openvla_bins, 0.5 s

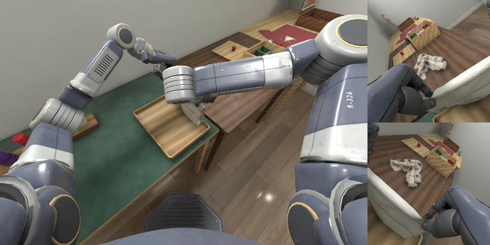R 57 -76 519, 1 42 91, 66 -68 31, 0, tips 14 38 125, 17 52 126, 7 45 62, -10 43 56, -22 42 50. L -53 -194 603, 18 57 81, -84 52 -18, 0, tips 12 -37 125, 17 -49 125, 7 -45 63, -10 -43 56, -22 -41 51. Base. Head 0 55. Camera 557, 0 -57 -82

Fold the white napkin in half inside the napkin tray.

132 138 148 122 123 131 0 128 129 129 128 128 128 128 128 128 128 128 128 128 128 128 128 140 145 122 121 135 0 128 129 128 128 128 128 128 128 128 128 128 128 128 128 128 128 128 128 128 128
